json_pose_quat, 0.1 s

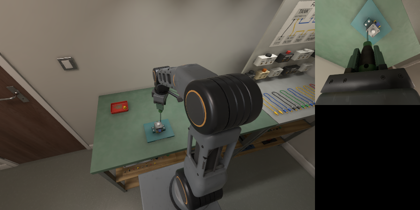R 444 10 234, -1 0 -100, -82 57 0, 31. Base. Head -15 47. Camera 17 146 714, 66 -18 -73, -26 -97 0
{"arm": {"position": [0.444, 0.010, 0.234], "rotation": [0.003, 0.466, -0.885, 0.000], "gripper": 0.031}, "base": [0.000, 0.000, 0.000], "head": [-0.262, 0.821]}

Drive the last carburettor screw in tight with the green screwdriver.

{"arm": {"position": [0.445, 0.009, 0.235], "rotation": [0.000, 0.672, -0.740, -0.003], "gripper": 0.024}}
